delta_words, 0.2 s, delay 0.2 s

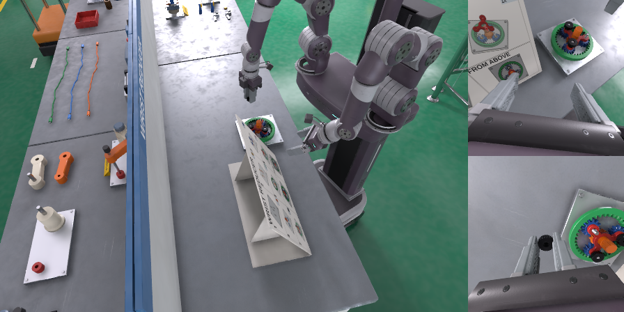R 30 877 1038, -2 100 1, 60 2 -80, 26. L 191 860 755, -61 71 36, 50 0 86, 90. Base. Camera 974, -3 77 63, 100 4 0

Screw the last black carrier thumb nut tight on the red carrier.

R right 37 down 6 near 71 tipnear 1 ccw 16 tipright 1 close 25 L right 0 B500500500
